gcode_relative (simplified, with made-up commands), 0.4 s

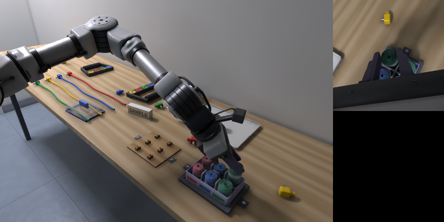R 526 -573 94, 29 -58 -76, -89 -45 0, 31. Base. Camera 67 -637 499, 74 44 -51, 52 -85 1

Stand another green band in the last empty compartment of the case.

G91 G1 X-0.2 Y0.1 Z-25.5 A0.0 B0.0 C0.0 S0.0
